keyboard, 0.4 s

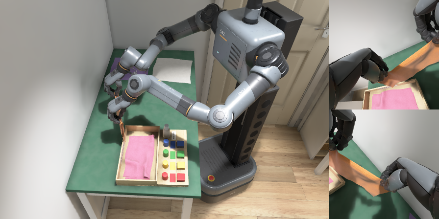R -247 868 946, 2 100 0, -97 2 -24, 0, tips 17 43 122, 24 57 124, 6 60 124, -13 53 121. L -209 865 786, -1 100 0, 97 1 24, 0, tips 15 -43 121, 24 -56 124, 6 -55 124, -13 -51 121. Base. Camera 1051, 0 72 69, 100 0 0

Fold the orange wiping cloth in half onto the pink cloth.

R> s8 e1 L> a2 s7 e1
